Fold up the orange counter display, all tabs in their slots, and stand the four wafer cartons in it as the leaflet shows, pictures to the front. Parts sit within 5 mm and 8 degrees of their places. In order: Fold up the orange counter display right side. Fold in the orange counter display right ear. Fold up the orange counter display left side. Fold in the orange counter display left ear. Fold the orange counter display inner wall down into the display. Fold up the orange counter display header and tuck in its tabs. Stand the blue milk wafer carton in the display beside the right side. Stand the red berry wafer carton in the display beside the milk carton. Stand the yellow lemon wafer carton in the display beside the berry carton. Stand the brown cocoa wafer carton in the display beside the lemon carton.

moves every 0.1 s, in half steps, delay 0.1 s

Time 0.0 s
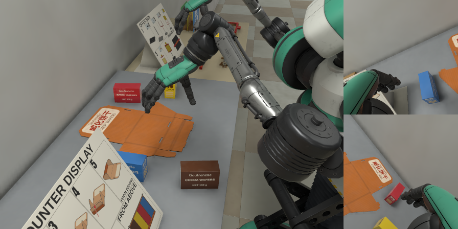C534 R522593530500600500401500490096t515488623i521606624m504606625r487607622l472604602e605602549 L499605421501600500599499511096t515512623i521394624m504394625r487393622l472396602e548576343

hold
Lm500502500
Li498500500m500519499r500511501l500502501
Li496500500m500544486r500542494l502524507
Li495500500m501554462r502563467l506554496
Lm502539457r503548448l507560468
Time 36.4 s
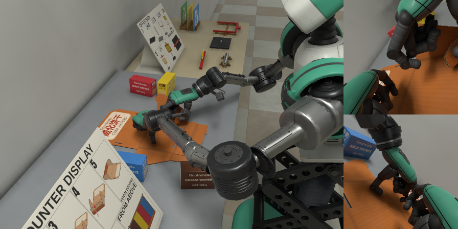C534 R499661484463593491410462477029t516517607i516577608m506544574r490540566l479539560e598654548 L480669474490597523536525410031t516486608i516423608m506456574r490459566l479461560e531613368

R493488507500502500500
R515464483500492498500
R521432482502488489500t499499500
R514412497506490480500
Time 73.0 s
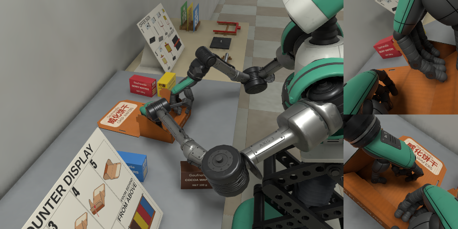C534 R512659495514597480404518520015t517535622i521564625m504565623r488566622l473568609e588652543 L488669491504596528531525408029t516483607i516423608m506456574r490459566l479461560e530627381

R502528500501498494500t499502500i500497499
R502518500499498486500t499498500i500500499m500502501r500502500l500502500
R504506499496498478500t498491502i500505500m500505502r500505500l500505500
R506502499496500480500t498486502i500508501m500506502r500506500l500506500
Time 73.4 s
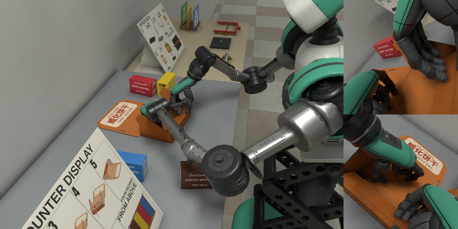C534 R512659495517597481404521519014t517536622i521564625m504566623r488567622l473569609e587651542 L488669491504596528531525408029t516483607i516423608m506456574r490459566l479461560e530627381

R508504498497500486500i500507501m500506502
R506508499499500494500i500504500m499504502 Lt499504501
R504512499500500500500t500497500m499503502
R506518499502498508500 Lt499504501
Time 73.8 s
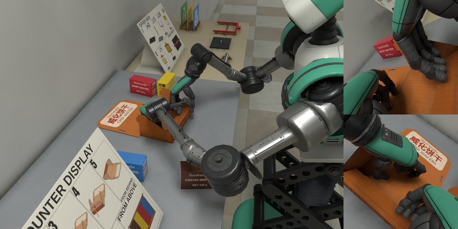C534 R513658495524595479406528519035t515522624i521572626m504572624r488572622l473575609e584651541 L488669491504596528531525408029t517484607i516423608m506456574r490459566l479461560e530627381

R508522498503498514500
R508528498503500514500
R506530499500500508500 Lt499504501
Rm500503503 Lt499504501
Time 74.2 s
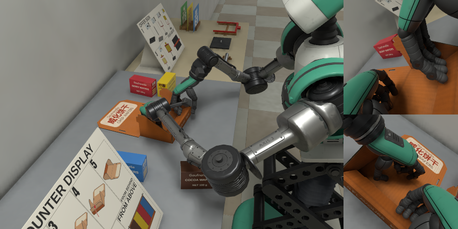C534 R514659495514597482403517519036t515521624i521573625m504572624r488573622l473575609e589652543 L488669491504596528531525408029t516483607i516423608m506456574r490459566l479461560e530627381

hold
R500514500499500496500
Rm500500502
R500514500
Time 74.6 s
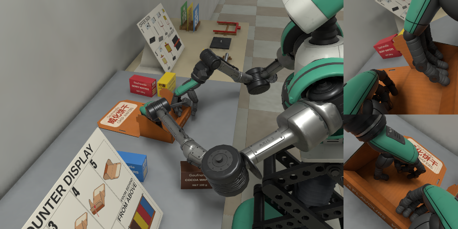C534 R514661495511598482403515519038t515521624i521573625m504575626r488573622l473575609e591653544 L488669491504596528531525408029t516483607i516423608m506456574r490459566l479461560e530627381

Rt500503500m500499500r500496500l499498500
R500520502t500505500r500494500l499496500
R499526504r500494500l500496500
R497528505498500492500t500504500m500499500r500499500l499495500
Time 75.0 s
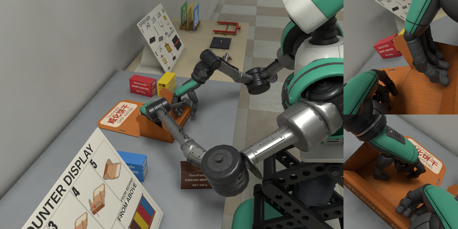C534 R514661495511598482403514519035t515524624i521573625m504575626r488569622l473573609e591653544 L488669491504596528531525408029t516483607i516423608m506456574r490459566l479461560e530627381

R495524505496500491500t500504500l499495500
R495520505l498495500 Lt498505500
R495518507497502494500t500503500l498495500
R497520505503506495500t500503500l498495500
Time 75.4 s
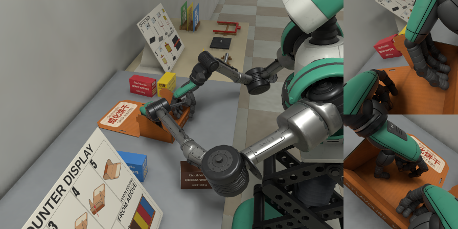C534 R513663495513598482403516519030t515528624i521573625m504575625r488568622l475567609e591653544 L488669491504596528531525408029t516483607i516423608m506456574r490459566l479461560e530627381

R499522504507512497500t500503500l498495500
R500520502510514500500t500503500i500501500l498495500
R504518501513514504500t500499500l497500500
Rt501506498i500496499m500497499l497510500
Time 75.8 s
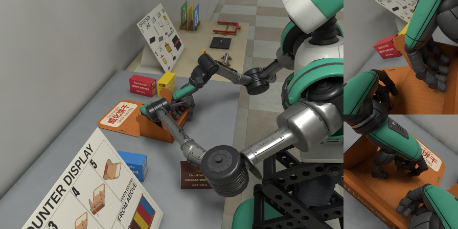C534 R513665495511599488404514525028t515531624i521574625m504574626r488568622l475562609e590653543 L488669491505596528531525408029t516484607i516423608m506456574r490459566l479461560e530627381

R503512504502506500500l498509500
Ri500496500
Rt500503499m500499500r500499499l498500500
hold
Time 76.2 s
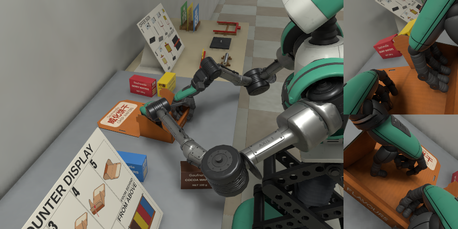C534 R513666495508599492405510529025t516533623i521574625m504573625r488569622l474570609e590653542 L488669491504596528531525408029t516484607i516423608m506456574r490459566l479461560e530627381

hold
hold
hold
Rt500502500
Rl499500500
hold
hold
Rr500499500
Lt499504500
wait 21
Lt500504499
Rr500500501
hold
Rr500499500
Rr500498499
hold
Rr500499500
Lt499505500
hold
R501506504500500498500
R503506504500500500500
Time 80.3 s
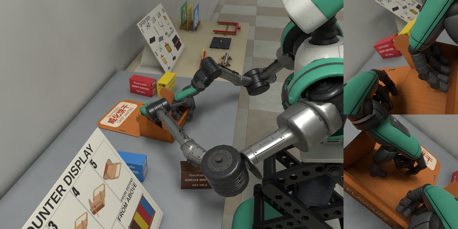C534 R513666495508599492405510529025t515533624i521573625m504574625r488569622l475569609e590653542 L488669491504596528531525408029t516483607i516423608m506456574r490459566l479461560e530627381

R503504504500500502500
R505502503501502504500
R505500503501502504500l498499500
R505498503501502504500i499496499
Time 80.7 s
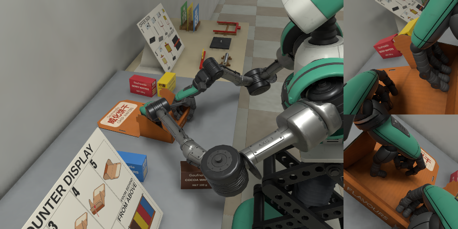C534 R513665495505600493405507529025t515534624i521574625m504574625r488570622l475569609e591654543 L488669491505596528531525408029t516484607i516423608m506456574r490459566l479461560e530627381

R504498501501500504500 Lt498504500
R504498501501500504500t500502499l498502500
R504498501501502504500m500498499
R504498501501502504500t500502499m500497499
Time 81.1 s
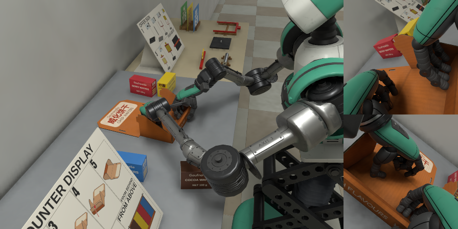C534 R514665495502600494404503529025t516535623i521575625m504575626r487571622l475570609e592654544 L488669492505596528531525408029t516484607i516423608m506456574r490459566l479461560e530627381

R504498501t500501500
R502500502500500500500
hold
hold
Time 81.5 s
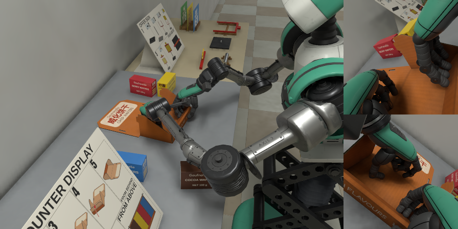C534 R514664495499600495404501529023t516536623i520574625m504575625r487570622l474571609e593654544 L488669492505596528531525408029t516484607i516423608m506456574r490459566l479461560e530627381

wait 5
R498508500499502494500 Lt498503500
R496510503496502491500
R496514503496500489500
R496518503496500489500
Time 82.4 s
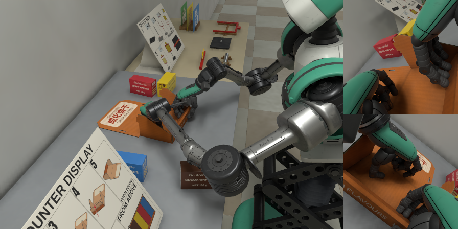C534 R514664495502600494405504530023t516536623i520573625m504574625r488570622l474571609e592654543 L488669491504596528531525408029t516483607i516423608m506456574r490459566l479461560e530627381

R496518503496500489500
R496520503496500489500r500499500 Lt499504500
R496520503496500489500
hold
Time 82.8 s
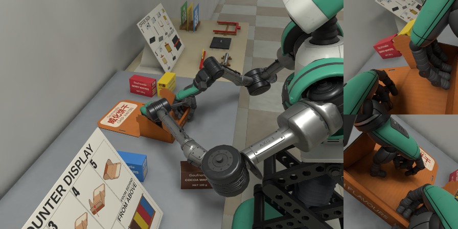C534 R514665495507600493405509530021t516536623i520572625m504572624r488569622l474571609e591654542 L488669491504596528531525408029t515483607i516423608m506456574r490459566l479461560e530627381

Rm500502501
R499512504
Lt500504501
hold
Rm500503502
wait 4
Rt500501499
hold
hold
Lt499505501
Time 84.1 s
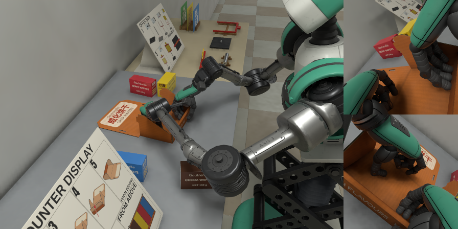C534 R514665495508599492405510530020t516536623i520572625m504571624r488568622l474571609e590654542 L488669491504596528531525408029t516483607i516423608m506456574r490459566l479461560e530627381

Lt499505500
hold
hold
hold
hold
Rt500501500
Rl498499500
hold
Rl498500500 Lt500505500
hold
Lt500506500
hold
Lt499506500
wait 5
Lt500506500
hold
Lt500507500
hold
hold
hold
hold
Lt499507500
hold
hold
Rr500499499 Lt499508500
Lt500508499
hold
hold
R499510504498500498500 L502534498
R501510504498500500500
R501508504498502502500r500501500
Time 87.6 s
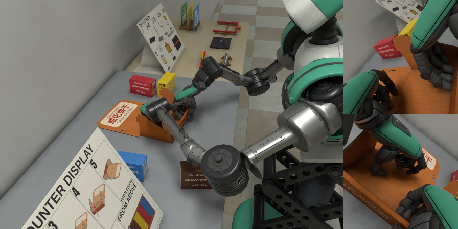C534 R514665495508599493405510529020t516536623i520572625m504571624r488568621l474570609e590654542 L488669492504596528531525408030t516485608i516423608m506456574r490459566l479461560e530627382

R500506502500502502500
R500504502500500502500 L502534498
R502502502500500502500
R502500502501502504500
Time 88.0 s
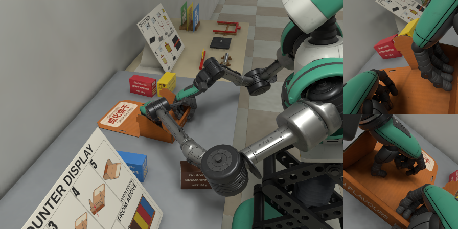C534 R514665495505600494405507529021t516536623i520572625m504571624r488569621l475571609e591654543 L488669492504596528531525408031t516485608i516423608m506456574r490459566l479461560e530627382

R502500502501502504500m500500501
R502500502499500504500m500499500
R502500502498500502500
R502500502500502502500r500500501
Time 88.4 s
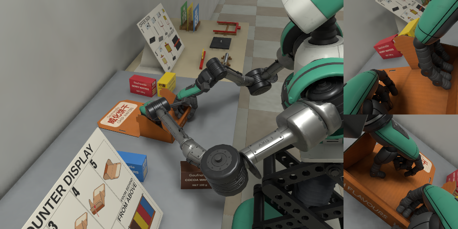C534 R514664495501600494404503529023t516536623i520574625m504574626r487570621l474571609e592654543 L487669492505596528531525408031t516485608i516423608m506456574r490459566l479461560e530627382

hold
R502502500500500500500r500499500
Rr500498499
hold
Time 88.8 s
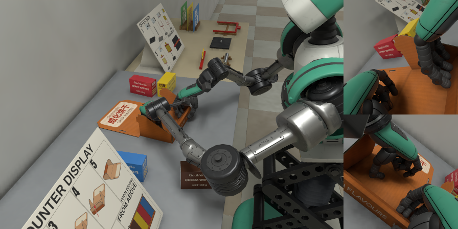C534 R514664495499600495404501530023t516536623i520574625m504574626r487570622l474571609e593654544 L487669492505596528531525408031t516485608i516423608m506456574r490459566l479461560e530627382

hold
Rr500499500 Lt499507499
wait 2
R498506502499500494500
R496510503498500490500
R494514503496502489500
R494516503496502489500
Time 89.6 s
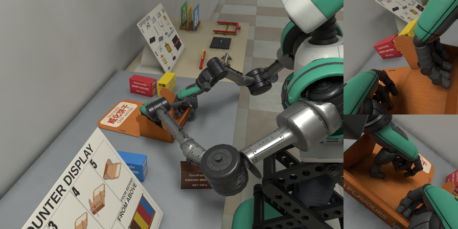C534 R514664495501600494404503529022t516536623i520573625m504574625r487569621l474570609e592654543 L488669492504596528531525408031t516485608i516423608m506456574r490459566l479461560e530627382

R496518503496500489500
R496520503496500489500i501498500
R497518505496500489500i501499500
Rm500502501
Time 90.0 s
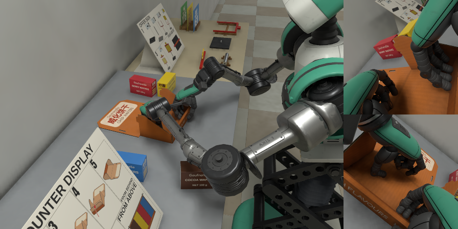C534 R514665495506600493405508530021t516536623i521572625m504572624r487569621l474570609e591654542 L488669492504596528531525408031t516485608i516423608m506456574r490459566l479461560e530627382

Lt500507499
hold
hold
hold
Lt501508499
Rm500503502
hold
Rt501501500
hold
hold
Rm500504502l497500500
Rt500502499i499499500
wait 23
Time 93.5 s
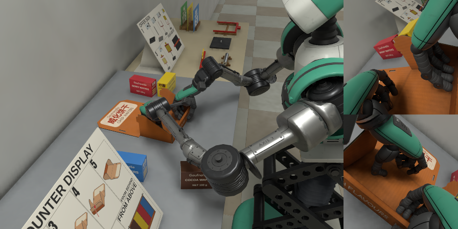C534 R514665495508599493405510529020t516536623i521572625m504571624r487569621l474570609e590654542 L487669492504596528531525408031t516485608i516423608m506456574r490459566l479461560e530627382

Ri501498500m500503502
Lt500507499
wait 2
R499510504498502498500
R499510504498502500500
R501508504498500502500
R501506504498500502500
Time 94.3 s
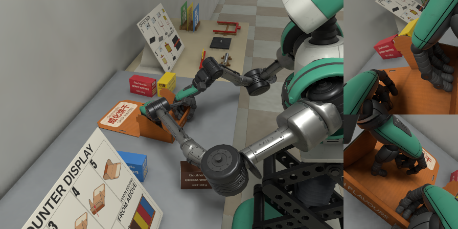C534 R514665495507599493405509530020t516536623i521572625m504570624r487569621l474570609e590654542 L487669492504596528531525408031t516485608i516423608m506456574r490459566l479461560e530627382

R501504504498502502500
R502502502499502504500
R502500502499502504500
R502500502501502504500
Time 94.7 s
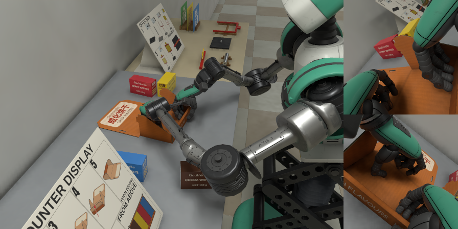C534 R514665495504600494404506529020t516537622i521572625m504571625r487569621l475571609e592654543 L487669492505596528531525408031t517485608i516423608m506456574r490459566l479461560e530627382

R502500502501502504500
R502500502t499501500
R502500502498500502500m500499500
hold
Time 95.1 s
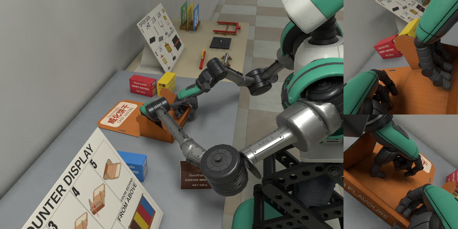C534 R514664495501600495404502529022t516537622i521574625m504574626r487570622l474571609e592654543 L487669492505596528531525408031t517485608i516423608m506456574r490459566l479461560e530627382

R500502502500502500500t500499500m500497499l499500501 Lt499507500
R500502502500502500500
Lt499507499
hold
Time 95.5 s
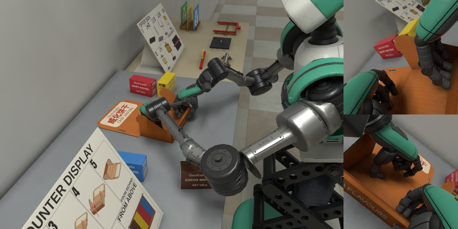C534 R514664495499600495404501530023t516536623i522574625m504574626r487570622l474571609e593654544 L487669492505596528531525408031t517485608i516423608m506456574r490459566l479461560e530627382

hold
Lt499507499
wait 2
R500506498499500494500
R499510494498500490500
R499512494496500489500 Lt499507499
R501514496496500489500 Lt499507499
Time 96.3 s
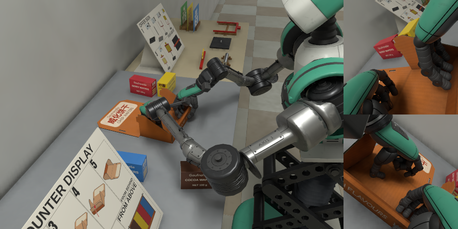C534 R514664495501600494405503530023t516536623i521574625m504574625r487570622l474571610e592654543 L487669492504596528531525408031t516486608i516423608m506456574r490459566l479461560e530627382

hold
hold
Ri500497500
R496502501500500500500 L496502501500500500500
